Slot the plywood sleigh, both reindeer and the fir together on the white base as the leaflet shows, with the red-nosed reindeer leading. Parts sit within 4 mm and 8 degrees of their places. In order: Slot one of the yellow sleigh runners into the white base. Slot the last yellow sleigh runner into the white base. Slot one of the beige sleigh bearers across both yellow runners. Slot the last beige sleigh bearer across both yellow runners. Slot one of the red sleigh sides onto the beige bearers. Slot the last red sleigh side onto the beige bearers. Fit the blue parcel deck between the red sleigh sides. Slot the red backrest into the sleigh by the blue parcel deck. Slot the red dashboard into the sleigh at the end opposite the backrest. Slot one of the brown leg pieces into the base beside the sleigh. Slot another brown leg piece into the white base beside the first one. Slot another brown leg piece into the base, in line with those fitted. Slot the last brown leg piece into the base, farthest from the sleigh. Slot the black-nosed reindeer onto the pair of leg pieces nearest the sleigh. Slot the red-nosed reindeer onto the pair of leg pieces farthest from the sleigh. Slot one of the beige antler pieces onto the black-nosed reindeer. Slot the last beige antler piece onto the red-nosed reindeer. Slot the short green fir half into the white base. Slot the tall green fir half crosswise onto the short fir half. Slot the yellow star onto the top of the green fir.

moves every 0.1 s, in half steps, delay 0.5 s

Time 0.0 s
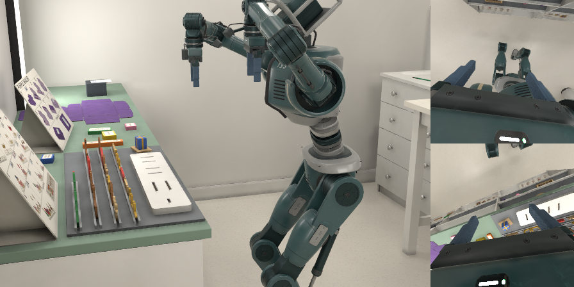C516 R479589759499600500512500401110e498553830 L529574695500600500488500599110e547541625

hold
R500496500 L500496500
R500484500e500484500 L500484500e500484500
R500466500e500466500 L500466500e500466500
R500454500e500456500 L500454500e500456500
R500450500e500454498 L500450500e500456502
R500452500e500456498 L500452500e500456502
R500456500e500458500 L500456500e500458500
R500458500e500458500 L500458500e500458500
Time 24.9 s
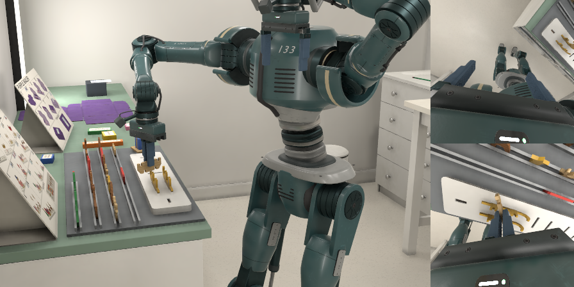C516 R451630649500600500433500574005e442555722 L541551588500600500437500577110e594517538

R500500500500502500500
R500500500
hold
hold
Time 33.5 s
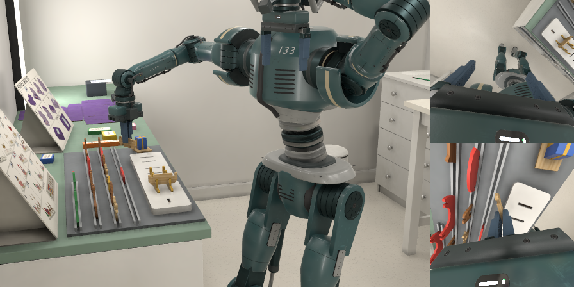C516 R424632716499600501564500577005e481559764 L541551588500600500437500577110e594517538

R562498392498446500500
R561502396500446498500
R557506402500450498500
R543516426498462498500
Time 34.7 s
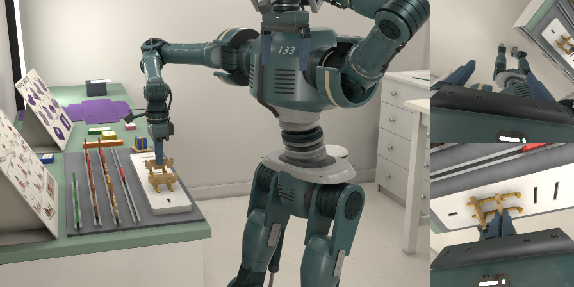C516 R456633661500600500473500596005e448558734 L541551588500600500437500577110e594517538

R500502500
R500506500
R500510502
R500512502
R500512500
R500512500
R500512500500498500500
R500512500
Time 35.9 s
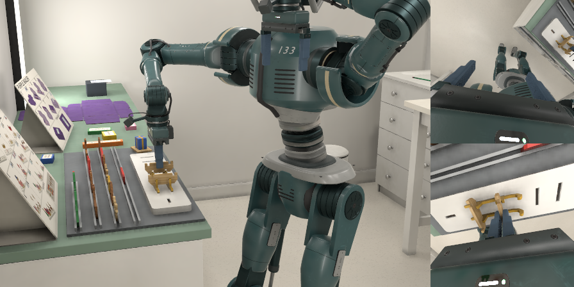C516 R456636661500600500474500596005e448559733 L541551588500600500437500577110e594517538

R500508500e498500496
R500504500e500500498
hold
hold
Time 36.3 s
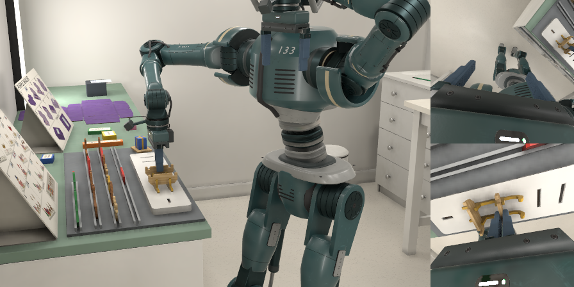C516 R456639662500600500473500596005e447559732 L541551588500600500437500577110e594517538

R500502500500500500517
hold
hold
hold
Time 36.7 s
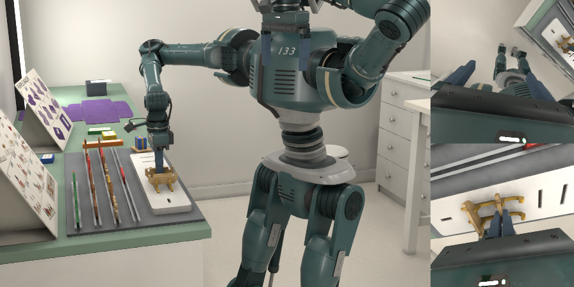C516 R456640661499600500473500596005e447559732 L541550589500600500437500577110e594518539

R500498500
R500478500
R498454502
R471444515500480500500
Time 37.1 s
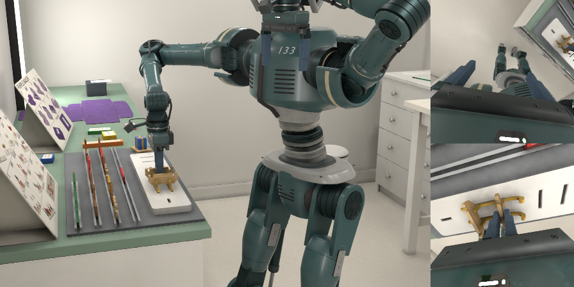C516 R456640661500600500473500596016e447559732 L541551588500600500437500577110e594517538

R436446530500454500500
R410460542500434500500
R400476547500424500500
R392488550500418500500
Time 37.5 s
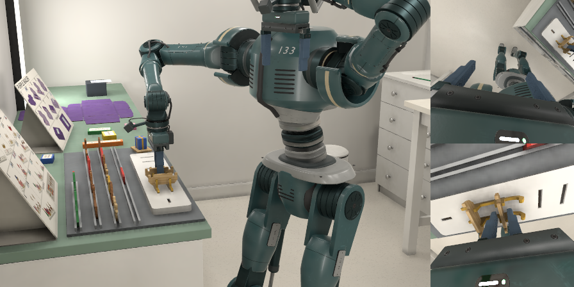C516 R456638661500600500473500596022e447559732 L541551588500600500437500577110e594517538

R388494552500416500500
R387498555500416500500
R387502555500414500500
R388508552498416502500
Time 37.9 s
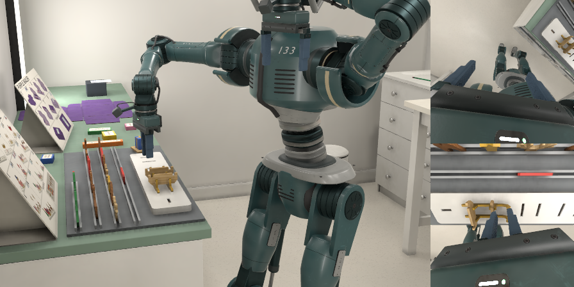C516 R444627667500600500446500584022e453557740 L541551588500600500437500577110e594517538

R394514550498420502500e482494478 Le500500500
R415520542500436502500
R442526525500456502500
R471524513502476502500
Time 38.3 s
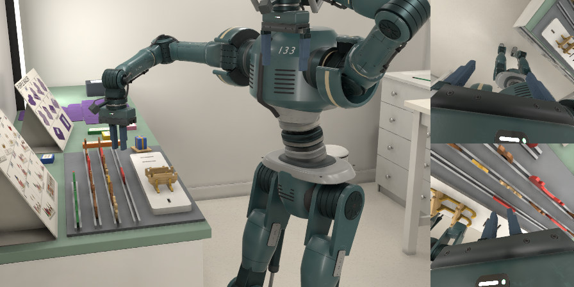C516 R420625679501600500408501539022e455557744 L541551588500600500437500577110e594517538

hold
hold
R500500500
hold
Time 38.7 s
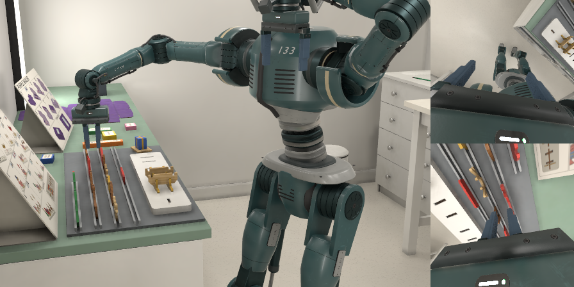C516 R399628689501600499401501484022e452556740 L541551588500600500437500577110e594517538

hold
R502520500
R502542500
R500560500
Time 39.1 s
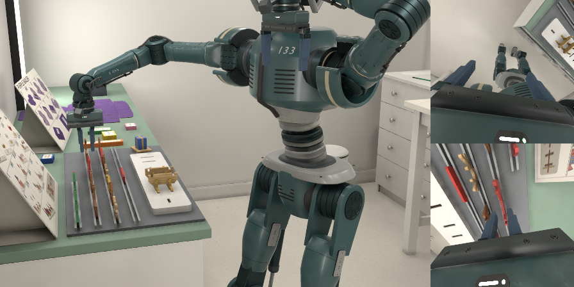C516 R395631691500600500404500473022e451556738 L541551588500600500437500577110e594517538

R498566500498500500500
R500556500
R500540500
R500520500
hold
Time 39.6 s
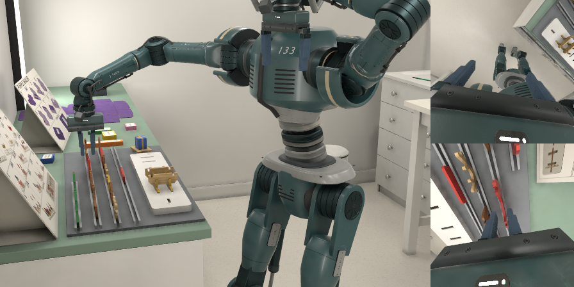C516 R395635691500600501404500474022e450557737 L541551588500600500437500577110e594517538

hold
R500500500500500500478
R500500500
hold
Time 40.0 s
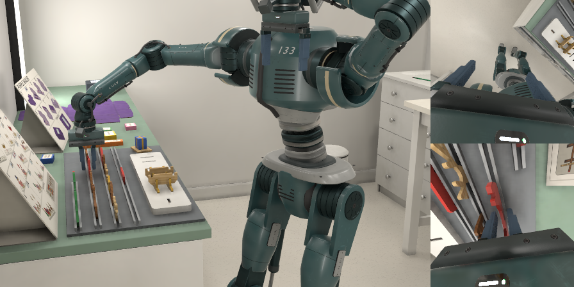C516 R395647691500600500404500474022e448560734 L541551588500600500437500577110e594517538

hold
hold
hold
hold
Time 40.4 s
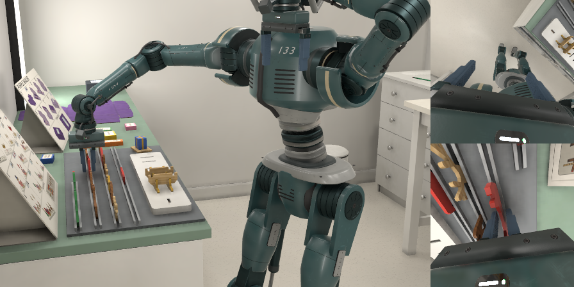C516 R395648691500600500404500474014e448561733 L541551588500600500437500577110e594517538

hold
R500478500
R502456498
R507440493
R519436486
R545438468
R572444449
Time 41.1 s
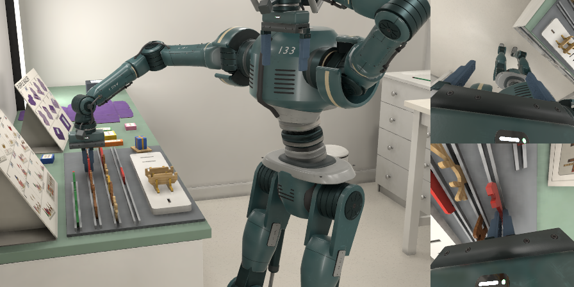C516 R395648691500600500404500473005e448561733 L541551588500600500437500577110e594517538

R589456438
R594468435
R596478433e495490492 Le500500500
R596484431e488488483
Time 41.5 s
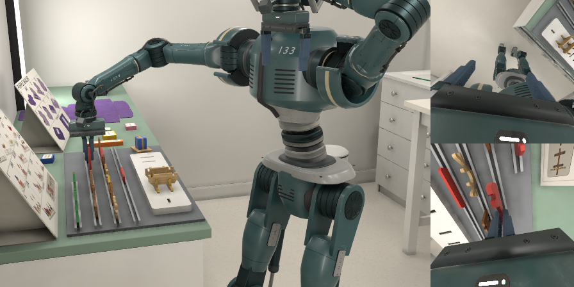C516 R397636689500600500404500474005e451558737 L541551588500600500437500577110e594517538

R598490431
R598496433500498498500
R594502435
R587510440
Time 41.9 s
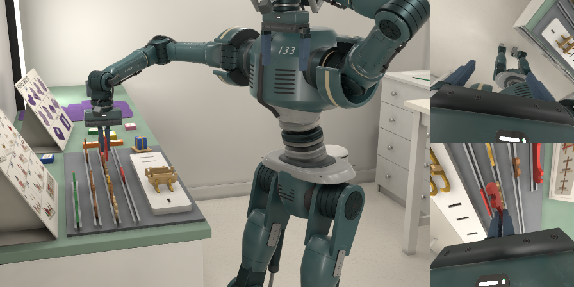C516 R414626677499600500404499474005e453557741 L541551588500600500437500577110e594517538

R564522456
R538528472
R517520488
R506506497
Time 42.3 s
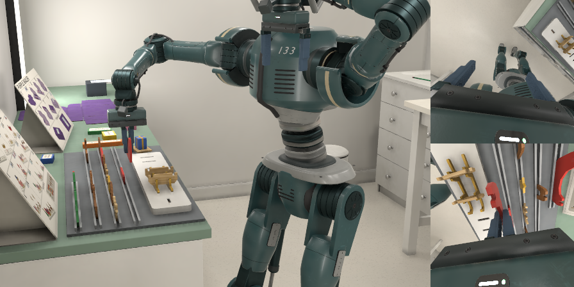C516 R435624662499600500404499473005e449555735 L541551588500600500437500577110e594517538

hold
hold
hold
hold
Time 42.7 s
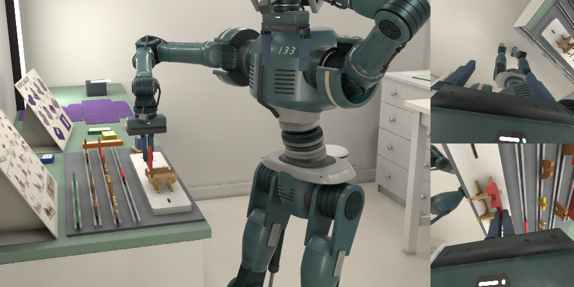C516 R449628652500600500404500473005e444556726 L541551588500600500437500577110e594517538

hold
R500502500
R500508500
R500512502500500502500
R500512500e496498496
R500512500e498498496
R500510500e498500496
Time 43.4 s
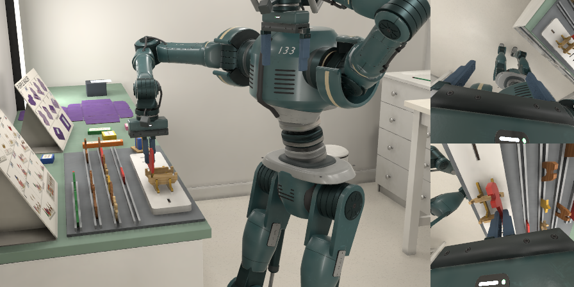C516 R450629652500600499404500473005e444556725 L541551588500600500437500577110e594517538

R500512500
R500510500
R500512500
R500512500
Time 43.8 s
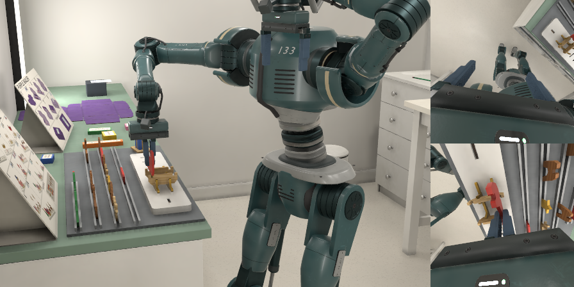C516 R450631652499600499404499473005e444556725 L541550588500600500437500577110e594517538

R500512500
R500510500
R500506500
hold
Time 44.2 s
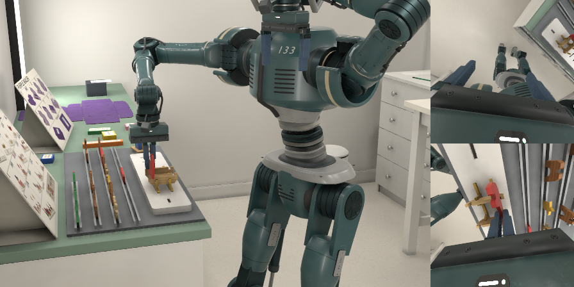C516 R450633652499600499404499473005e443557724 L541551588500600500437500577110e594517538

hold
R500502500500500500517
hold
hold
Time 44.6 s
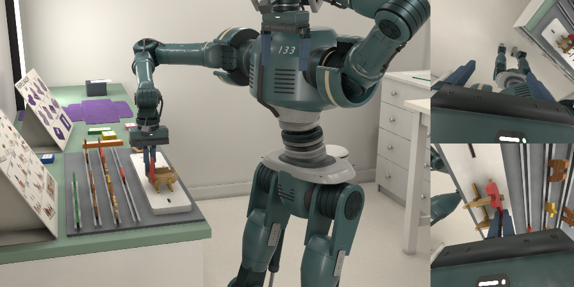C516 R450636652499600499404499473005e443558724 L541551588500600500437500577110e594517538

hold
hold
hold
R500488500
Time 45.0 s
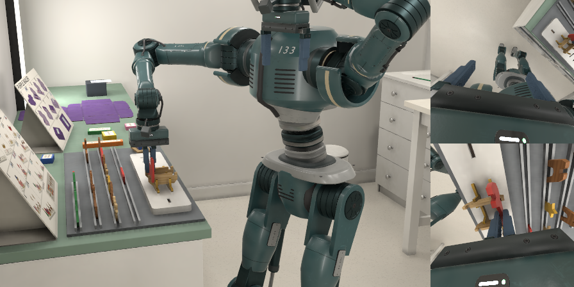C516 R450636652499600499404499473011e443558724 L541551588500600500437500577110e594517538

R500468500
R490446499
R470434499
R442442497
R411468498
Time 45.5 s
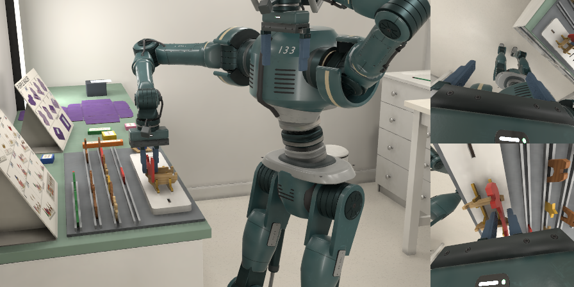C516 R450636652499600499404499473022e443558724 L541551588500600500437500577110e594517538

R391490496
R385504495e490494475
R385510495500500500500e487492467
R387512494
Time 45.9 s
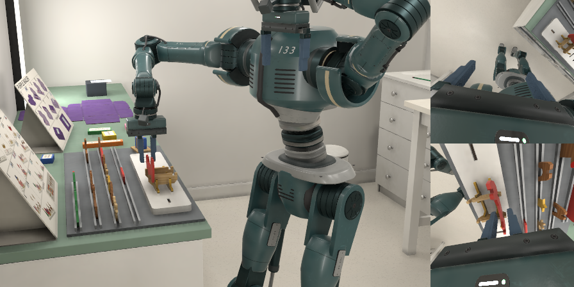C516 R447626652499600499404499473022e444555726 L541551588500600500437500577110e594517538

R387518496
R391526496500502500500
R409530496
R442534497500500502500
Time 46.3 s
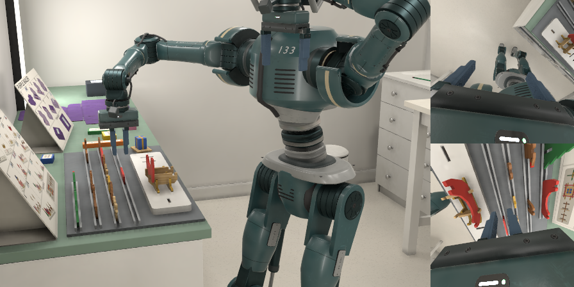C516 R426622651500600500404499473022e443553724 L541551589500600500437500577110e594517538

R470530499
hold
hold
R500500500
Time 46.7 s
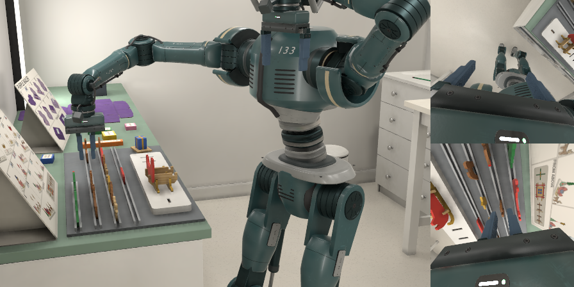C516 R402626651501600500404501474022e440555714 L541550588500600500437500577110e594517538

hold
hold
hold
R500520500
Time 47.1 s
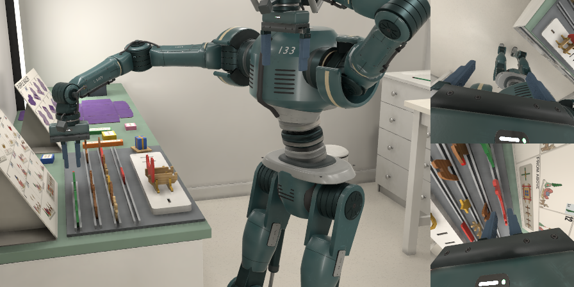C516 R393631650500600500404500474022e438557708 L541551588500600500437500577110e594517538

R500542500
R500560500
R500566500
R502556500
R500540500
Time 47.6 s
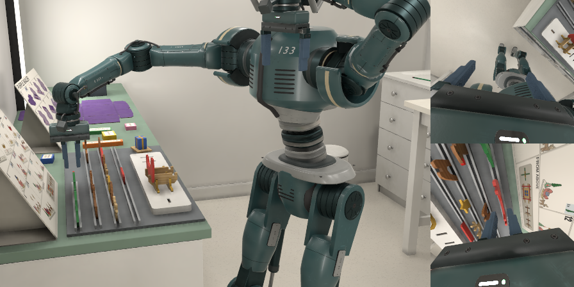C516 R393631650500600500404500474022e438557708 L541551588500600500437500577110e594517538

R500520500
hold
hold
R500500500500500500478
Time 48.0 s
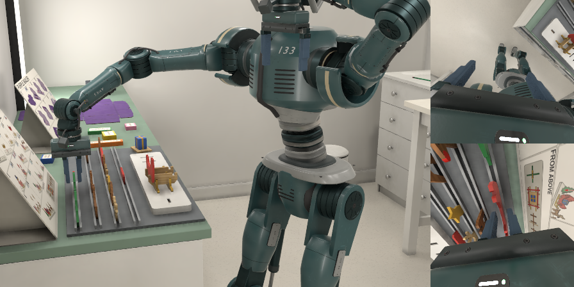C516 R393644650500600500404500473022e438562705 L541551588500600500437500577110e594517538

hold
hold
hold
hold
hold
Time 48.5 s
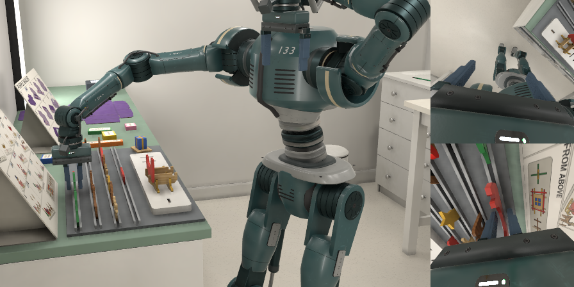C516 R393648650500600500404500473022e438565704 L541551588500600500437500577110e594517538

hold
hold
R500478500
R502456500
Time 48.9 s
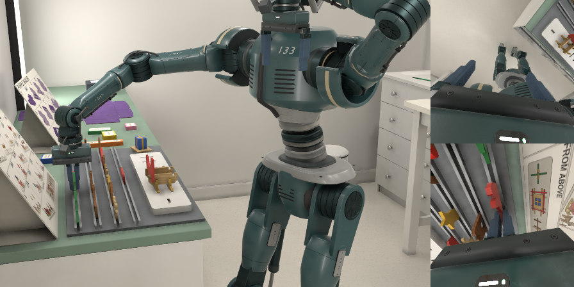C516 R393648650500600500404500474006e438565704 L541551588500600500437500577110e594517538

R510440501
R526432502
R555428505
R583426508e513460557 Le502500500
R601432509
R609440510
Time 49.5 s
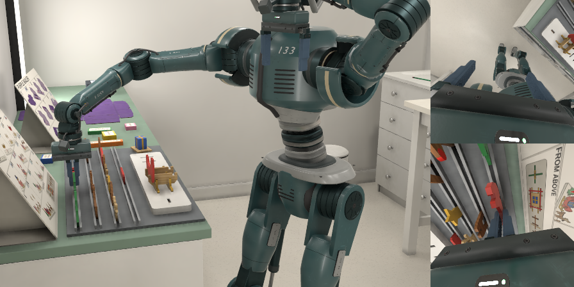C516 R394643650500600500404500473005e438563705 L541551588500600500437500577110e594517538

R611450510
R613456510
R620464511502498498500
R624472513
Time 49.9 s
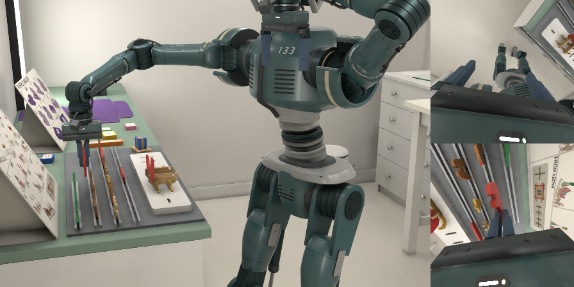C516 R404628651499600499404499473005e440555716 L541551588500600500437500577110e594517538

R622488511
R620508511e502496502
R603540509
R579566507
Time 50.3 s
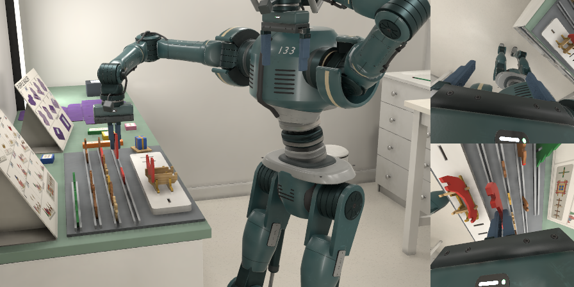C516 R428617653499600499404499474005e445552726 L541551588500600500437500577110e594517539

R549572506
R518558502
R504532500
R502510500
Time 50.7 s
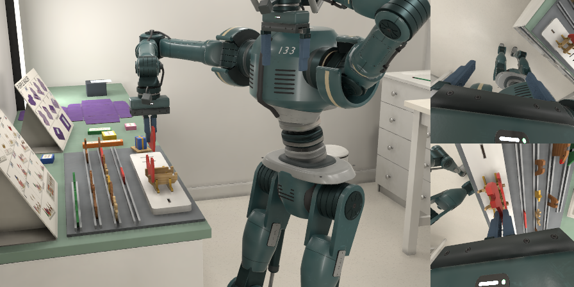C516 R454614655499600500404499473005e446551730 L541551588500600500437500577110e594517539

hold
hold
hold
hold
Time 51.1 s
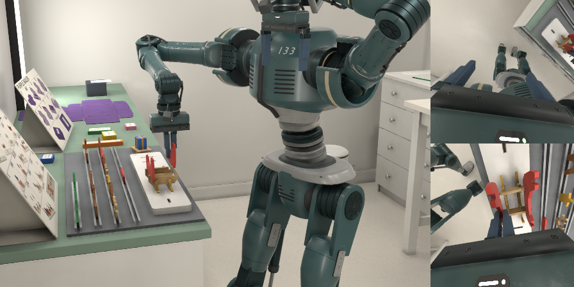C516 R465627656500600500404500473005e445556727 L541550588500600500437500577110e594517539

hold
R498502500
R498508500
R498512500
R500512500
R500510500
R500510500
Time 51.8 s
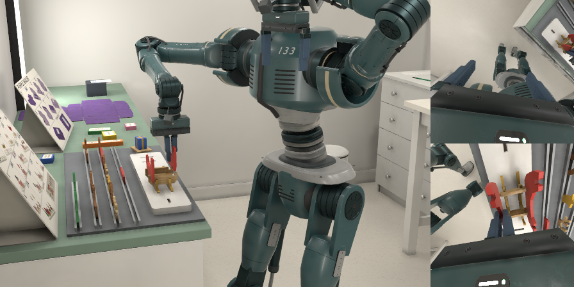C516 R465629656500600500404500473005e444556727 L541551588500600500437500577110e594517539

R500512500
R500512500
R500510500
R500510500
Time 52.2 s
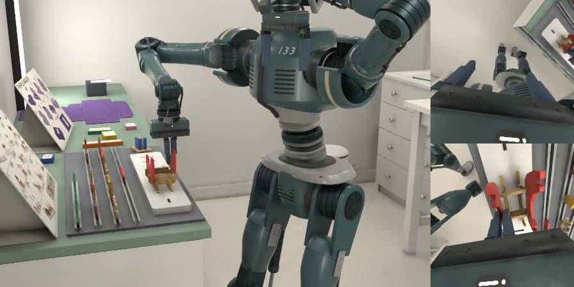C516 R465631657500600500404500473005e444557726 L541551588500600500437500577110e594517539

R500512500
R500512500
R500508500
R500504500
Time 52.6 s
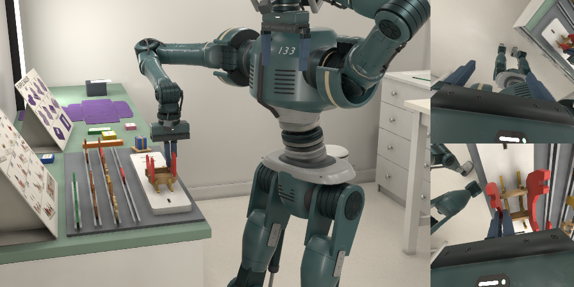C516 R465633657500600500404500473005e444558726 L541551588500600500437500577110e594517539

hold
hold
R500502500500502500517
hold
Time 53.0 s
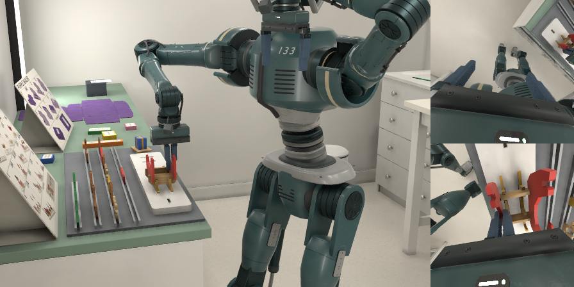C516 R465636657500600500404500473005e444559725 L541551588500600500437500577110e594517539

hold
hold
hold
hold
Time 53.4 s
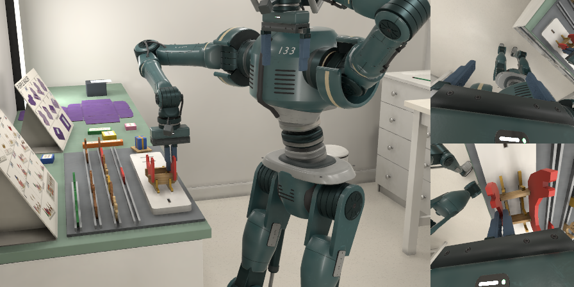C516 R465636656500600500404500473005e444559725 L541551588500600500437500577110e594517539

R500488500
R500464500
R497442506500504500500
R492426521500516500500
R484432548500538500530
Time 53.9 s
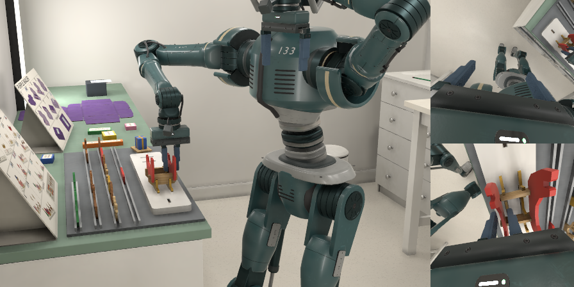C516 R465636656500600500404500473022e444559725 L541551588500600500437500577110e594517539

R471462581500566500500
R463490602502584500500
R460504612502592500500
R460508610502592500500e615524592
